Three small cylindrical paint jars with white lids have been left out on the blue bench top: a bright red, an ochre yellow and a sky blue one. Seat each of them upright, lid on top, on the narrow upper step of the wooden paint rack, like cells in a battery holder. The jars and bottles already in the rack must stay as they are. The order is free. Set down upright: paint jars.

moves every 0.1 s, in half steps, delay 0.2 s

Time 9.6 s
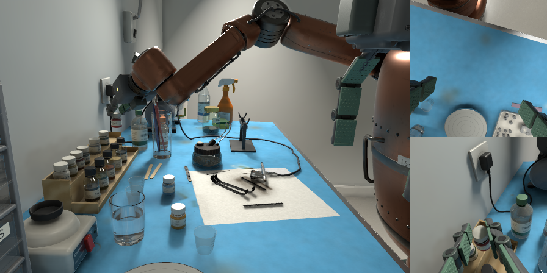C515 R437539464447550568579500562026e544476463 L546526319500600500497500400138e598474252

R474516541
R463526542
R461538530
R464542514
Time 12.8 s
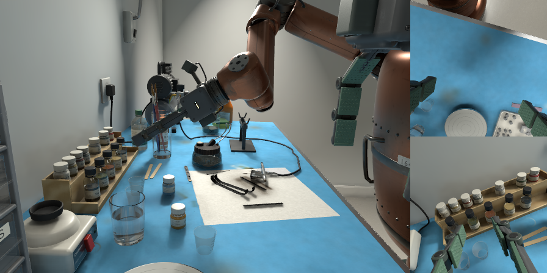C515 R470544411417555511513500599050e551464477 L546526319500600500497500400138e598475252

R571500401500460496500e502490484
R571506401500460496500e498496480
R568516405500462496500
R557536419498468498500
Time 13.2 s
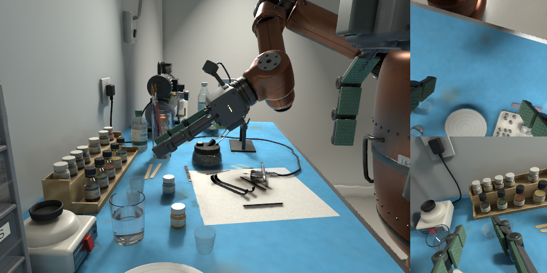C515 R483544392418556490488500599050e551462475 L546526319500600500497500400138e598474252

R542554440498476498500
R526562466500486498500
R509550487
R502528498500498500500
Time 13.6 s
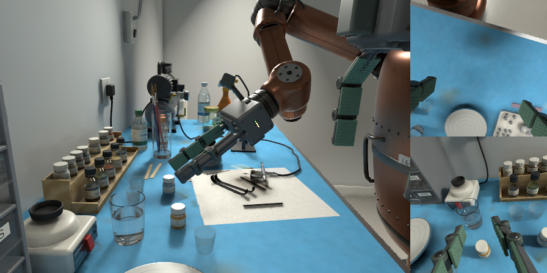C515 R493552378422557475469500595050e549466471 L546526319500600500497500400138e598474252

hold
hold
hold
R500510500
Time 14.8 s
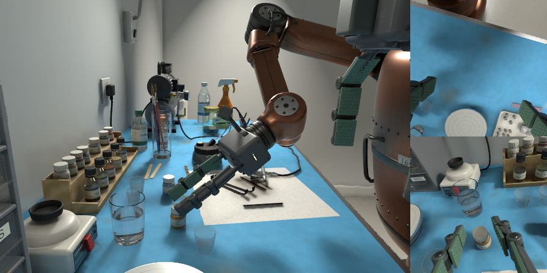C515 R492566377423558474468500595050e544479468 L546526319500600500497500400138e598474252

R500498502500500500466
hold
hold
R502500500
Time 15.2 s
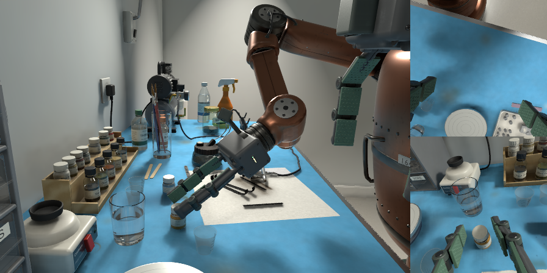C515 R492567377423558474468500595046e544479468 L546526319500600500497500400138e598474252

hold
hold
hold
hold
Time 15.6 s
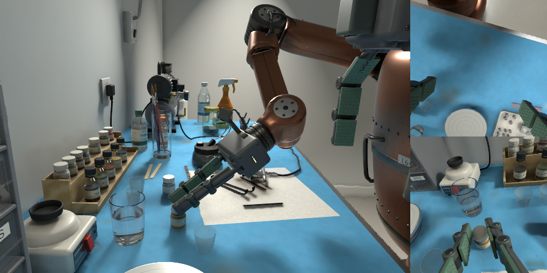C515 R492567377422557474468500595027e544479468 L546526319500600500497500400138e598474252

hold
hold
R500484500
R500464500e509468507
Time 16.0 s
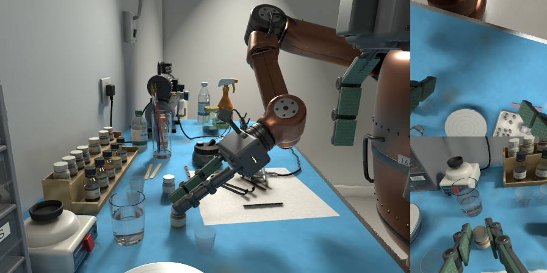C515 R492567377422557474468500595026e544479468 L546526319500600500497500400138e598474252

R496428504e517440508
R493406509500504500500e527424513
R479394526500514500500e533418512
R468400541500526500500e532426505
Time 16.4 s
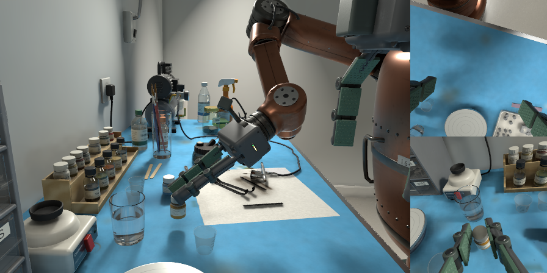C515 R492559377422557474468500595026e545475469 L545526319500600500497500400138e598475252

R454426557500534500500e524448501
R447450565500540500500e515466492
R444472571500542502500e506484485
R442486572500542502500e500494480
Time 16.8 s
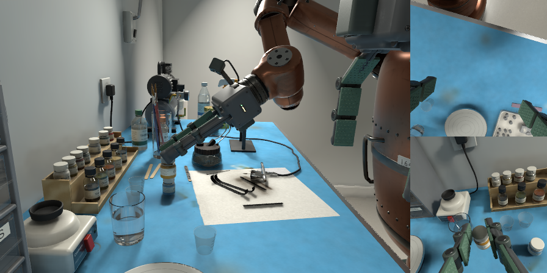C515 R485542385420558487484500599026e551461471 L545526319500600500497500400138e598475252

R442496572502542502500
R442498572500542500500
R444498571500542500500
R444498571500542500500
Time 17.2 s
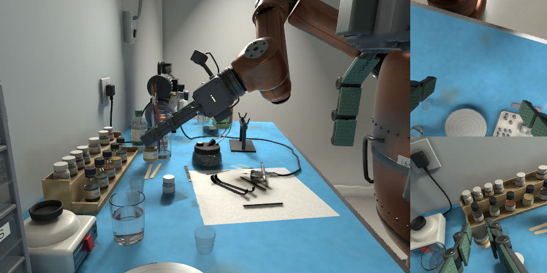C515 R474540398419558509511500599026e552459468 L545526319500600500497500400138e598475252

R444498571502542500500
R444498571502542500500
R444498573500542502500
R444498571500542502500e485528466
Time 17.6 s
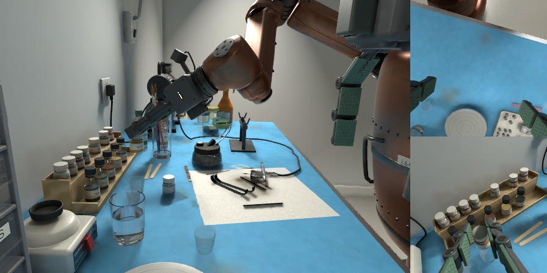C515 R464540411424558530537500593026e550462464 L546526319500600500497500400138e598475252

R444498571500542502500e488526463
R449496565502540500500e486532460
R460498552502532500500e487536467
R470498537500522500500e490528477
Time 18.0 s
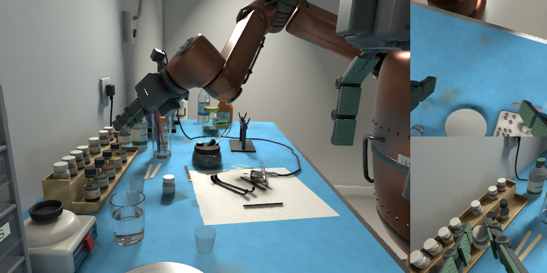C515 R452539426437558552563500577026e547468456 L546526319500600500497500400138e598474252

R484498520500510502500
R495496508500504502500
R502500500
hold
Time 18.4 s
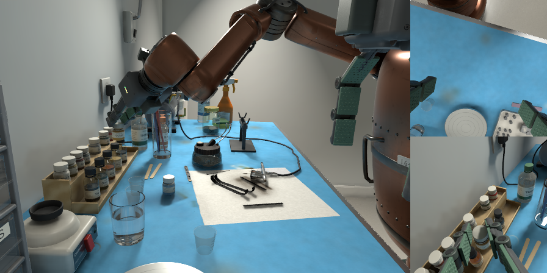C515 R448539431442558558571500571026e545472454 L546526319500600500497500400138e598474252

hold
hold
R488498501
R470502501
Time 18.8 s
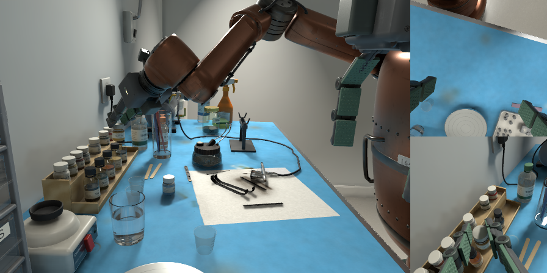C515 R448539431442558558571500570026e545472453 L546526319500600500497500400138e598474252

R446506500
R432510501
R428518500
R434526499
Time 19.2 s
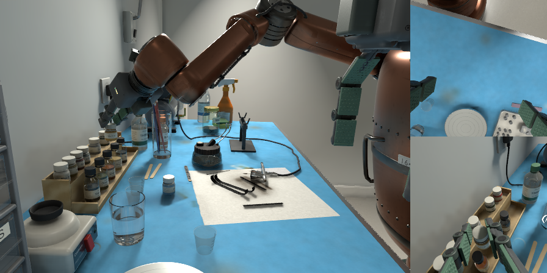C515 R441540431443558558571500570026e544476451 L546526319500600500497500400138e598474252

R450534499
R466538500
R480540500
R490538501
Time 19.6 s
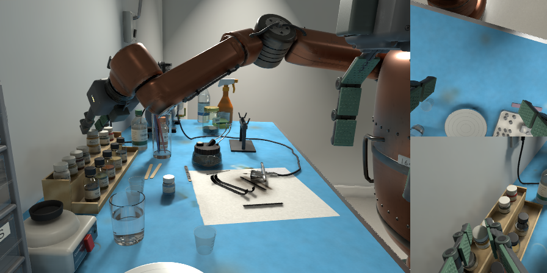C515 R430545431443558558571500570026e542489441 L545526319500600500497500400138e598474252

R498530500
R500520500500500500510
R502508500500500500506
hold
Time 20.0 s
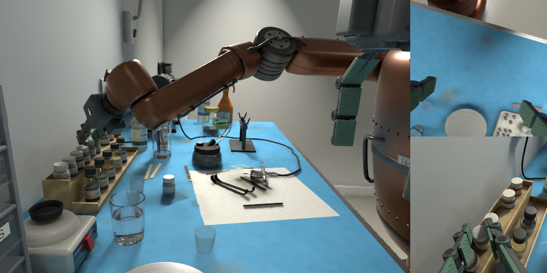C515 R428552431442558558571500570026e542497437 L545526319500600500496500400138e598474252

hold
hold
hold
hold
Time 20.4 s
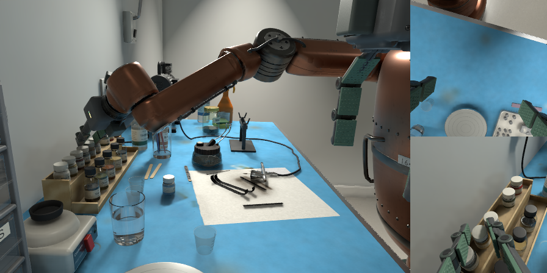C515 R428553431442558558571500570032e542498437 L546526319500600500497500400138e598474252

hold
R502500500
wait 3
R507484495e502478504
R515470488500498500517e501456510
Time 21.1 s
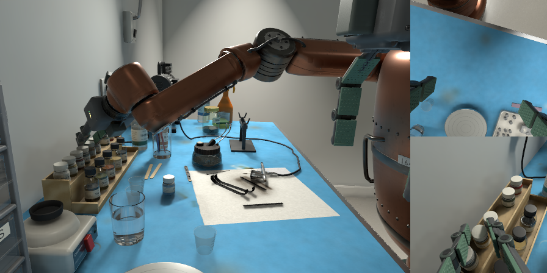C515 R428553431443558558571500570032e542498437 L546526319500600500497500400138e598474252

R535454477500494500500
R553454473498488500500
R571466471498478498500
R583484473498470496500
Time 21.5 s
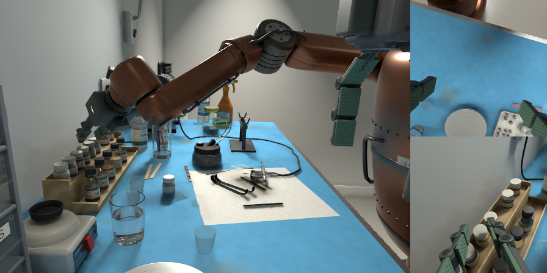C515 R431548429442557557570500571037e542491440 L545526319500600500497500400138e598475252

R595496472497464494500e522412593 Le500500500
R606500469497460494500e529420591
R614500466497458494500
R618502466497458494500
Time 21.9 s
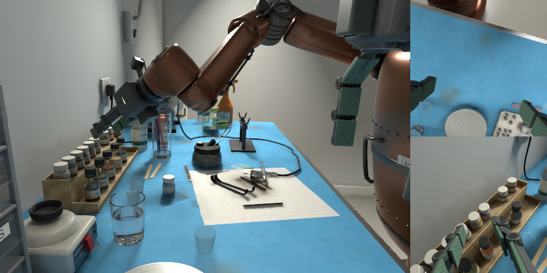C515 R448544423432559543554500584049e546469460 L545526319500600500497500400138e598474252

R616504466497456494500
R616508466497456492500
R608522467499458492500e524482559
R591544471499466494500
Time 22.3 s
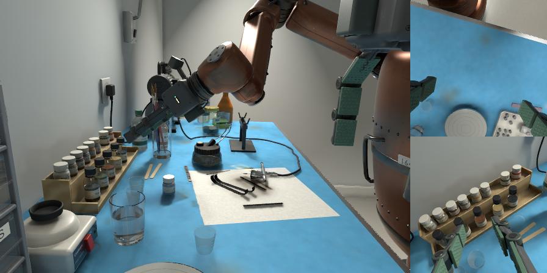C515 R469544416424561522528500596049e552461475 L546526319500600500497500400138e598474252

R565562479500476496500
R533562489
R513544495500494498500
R504524500
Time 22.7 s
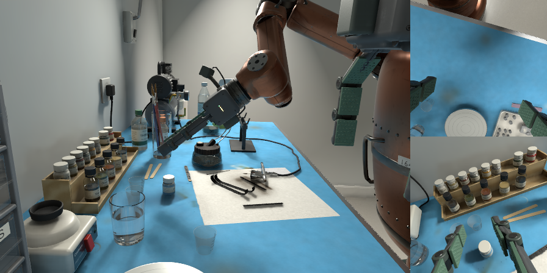C515 R484551412423564507510500600049e553462481 L546526319500600500497500400138e598475252

hold
hold
hold
R498510500
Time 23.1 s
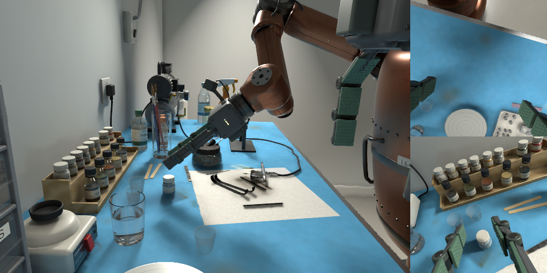C515 R485557411423564505507500600049e551466481 L546526319500600500497500400138e598475252

R496520502
R494534501
R492540501
R492538499
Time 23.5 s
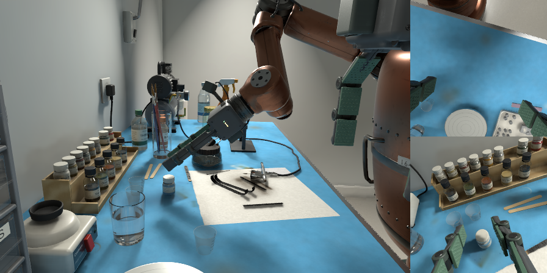C515 R485559411424564506507500600049e550468481 L546526319500600500497500400138e598475252

R494532499
R496518500
hold
hold
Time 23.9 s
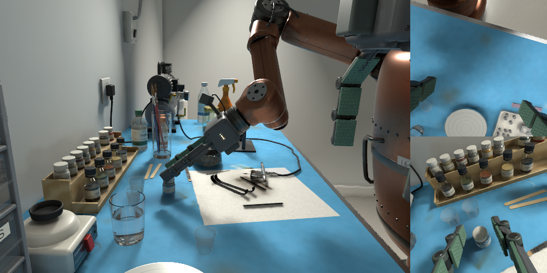C515 R483565411424564506507500600049e549472480 L546526319500600500497500400138e598475252

R500498500500500500467
hold
hold
hold
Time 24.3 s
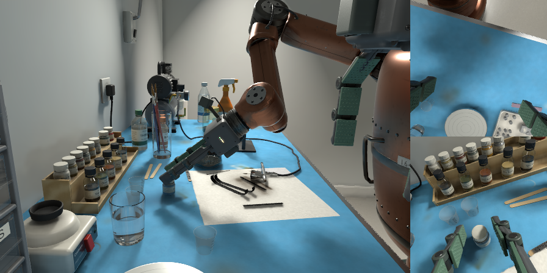C515 R483566411424564506507500600046e548473480 L546526319500600500497500400138e598475252

hold
hold
hold
hold
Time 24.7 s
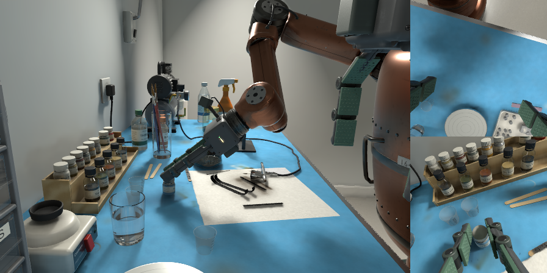C515 R483566411424564506507500600027e548473479 L546526319500600500497500400138e598475252

hold
hold
R502484500
R500462502e512472505
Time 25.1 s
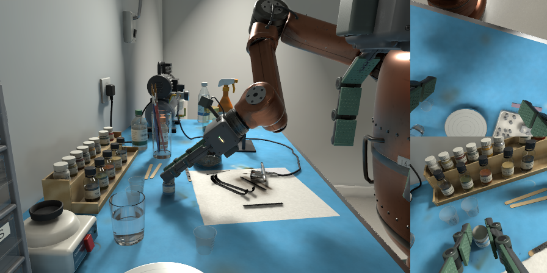C515 R483566411424564506507500600026e548473479 L546526319500600500497500400138e598475252

R498428504500502500500e523446506 Le500498500
R491402509500506500500e531430507
R477398524500514500500e534432506
R457402542500524500500
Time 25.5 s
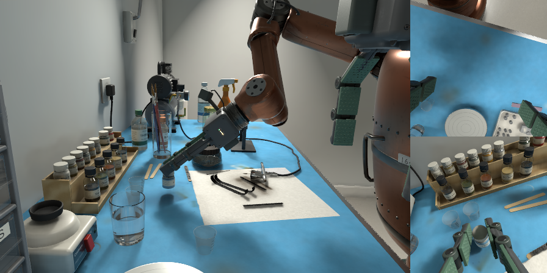C515 R483560412423564506507500600026e550468480 L545525319500600500497500400138e598474252

R444424558500534500500
R435450568500540500500
R428476571500542500500
R426490573502542502500
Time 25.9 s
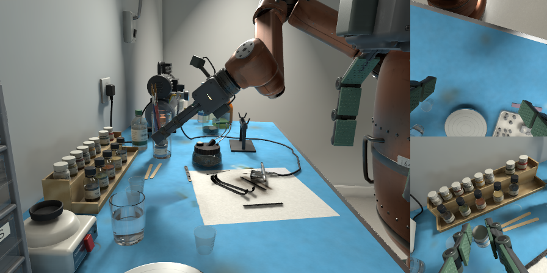C515 R476543418425565515520500598026e556457481 L546526319500600500497500400138e598475252

R428496575502544502500
R430496575502544502500
R430498573500542502500e476530459
R433498567500540500500e479530456
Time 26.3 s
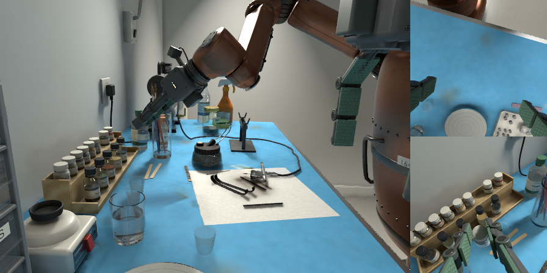C515 R463539432432565535546500589026e553459476 L546526319500600500497500400138e598475252

R446498555502532502500
R464498538502522502500
R482500522
hold
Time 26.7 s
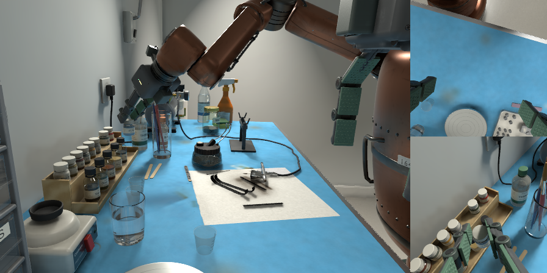C515 R450539444444565551567500574026e549465468 L546526319500600500497500400138e598475252

hold
hold
hold
R488500503
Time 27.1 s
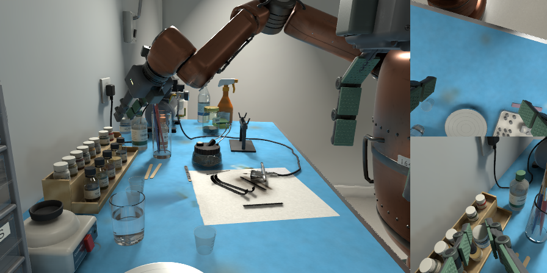C515 R448539447446564554571500571026e548467467 L546526319500600500496500400138e598475252

R471502507
R446506512
R432512517500500500500
R428518515
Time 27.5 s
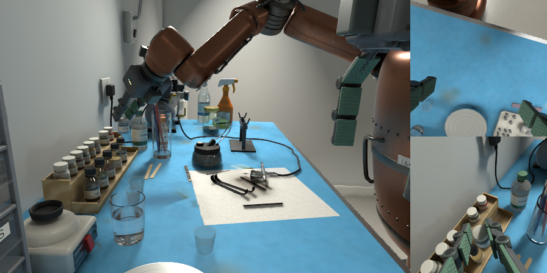C515 R446539447446564554571500571026e547468466 L546526319500600500497500400138e598475252

R434526511
R449534505
R462540502
R478540500
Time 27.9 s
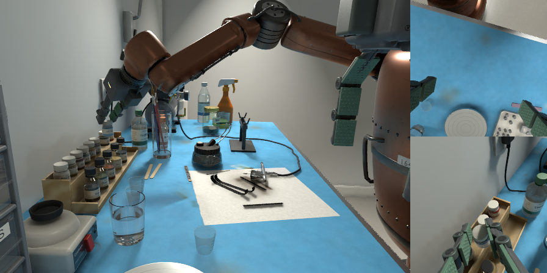C515 R432543450447565554571499570026e543482457 L546526319500600500497500400138e598475252

R490536501e495526487
R500528500e497512494
R502518500500500500510
R502510500498500500506
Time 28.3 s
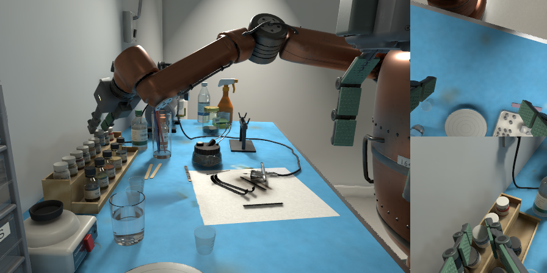C515 R428551450446564554571500571026e541488454 L545526319500600500497500400138e598474252

hold
hold
hold
hold
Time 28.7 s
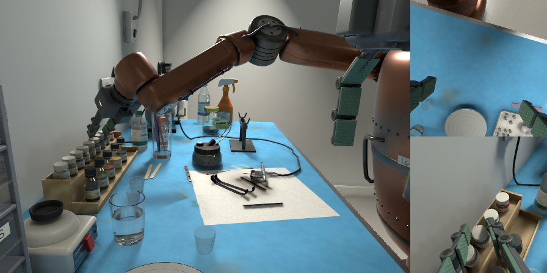C515 R428553450446565554571500571033e541488454 L545526319500600500497500400138e598474252

R507486495
R513470487
R526450479
R539442472500500500527
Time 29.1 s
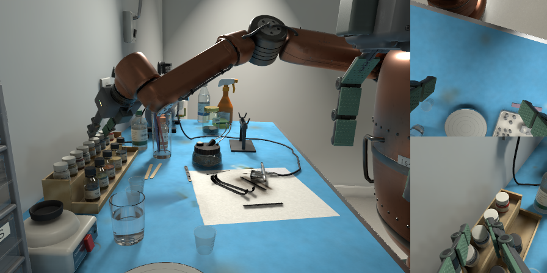C515 R428552450446565554571500571033e541488455 L545526319500600500497500400138e598474252

R560440464e518424516
R579442458
R591444453
R591448455
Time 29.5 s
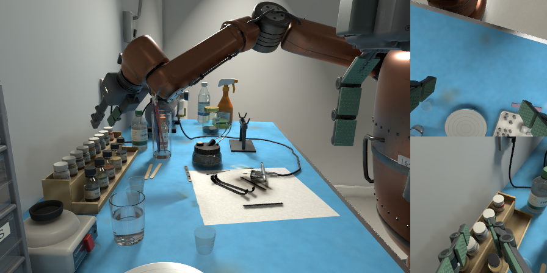C515 R435543445446564554570500571040e544478457 L545526319500600500497500400138e598474252

R572460465
R551472477
R527486489
hold
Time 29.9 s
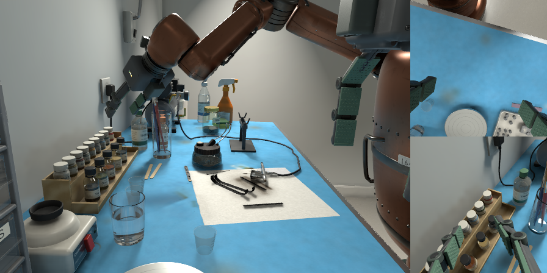C515 R451533437445564553570501571060e548464461 L546526319500600500497500400138e598474252

hold
hold
hold
hold
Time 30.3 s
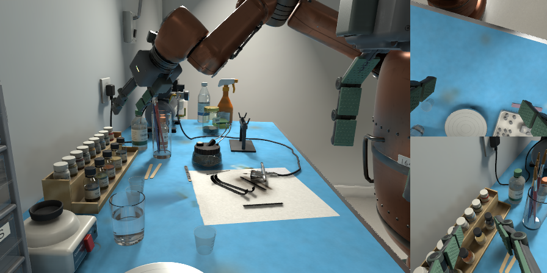C515 R454531435446565554571500571060e549462462 L546526319500600500497500400138e598474252

hold
hold
hold
hold
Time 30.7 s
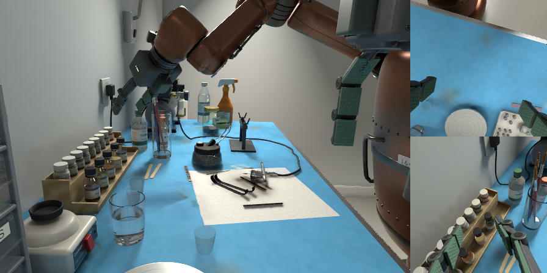C515 R454531435446565554571500571060e549462462 L546526319500600500497500400138e598474252

hold
hold
hold
hold
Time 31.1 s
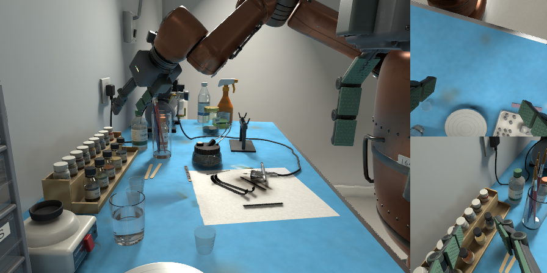C515 R454531435446565554571500571060e549462462 L546526319500600500497500400138e598474252

done
